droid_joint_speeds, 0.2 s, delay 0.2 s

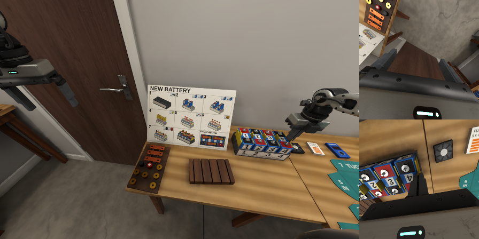R joints 87 83 -104 77 -86 73 11, 376 -568 111, 0 0 -100, -31 -95 0, 2. L joints 106 53 -91 82 -82 103 -149, 490 320 322, 0 0 -100, 0 100 0, 110. Torso joints 455. Base. Camera 122 -15 535, 73 -13 -67, -17 -98 0

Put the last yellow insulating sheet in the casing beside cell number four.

[-0.01, 0.00, 0.00, 0.00, 0.00, -0.01, -0.04, 0.85, 0.00, 0.00, 0.00, 0.00, 0.00, 0.00, 0.00, 0.00, 0.000, 0.000, 0.000, 0.00]
